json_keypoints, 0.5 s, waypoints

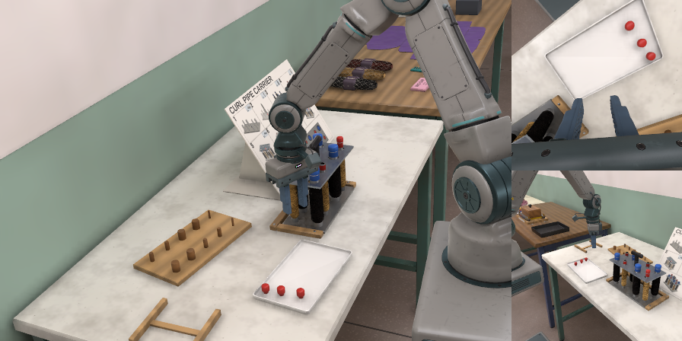R 474 -122 168, 1 -1 -100, 57 82 0, 34. Base. Camera 62 1058 906, 35 -82 -46, -94 -34 -10
{"arm": {"points": [473.1, -121.6, 287.6, 458.3, -144.8, 167.7, 489.3, -100.1, 167.6]}, "base": [0.0, 0.0, 0.000]}

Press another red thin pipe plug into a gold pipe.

{"arm": {"points": [479.1, -8.6, 213.8, 464.4, -31.2, 93.8, 495.4, 13.4, 93.9]}}
